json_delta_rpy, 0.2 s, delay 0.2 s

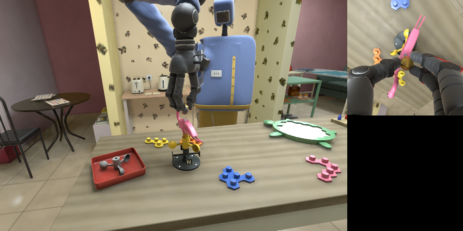R 771 -202 225, 0 0 -100, 80 -59 0, 15, tips 0 -19 176, 15 19 178, -15 19 177. Camera 1355 -153 403, -93 -14 -34, -14 99 -4

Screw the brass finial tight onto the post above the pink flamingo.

{"arm": {"position": {"x": -0.1, "y": 1.3, "z": -0.1}, "grip": 0.00}}
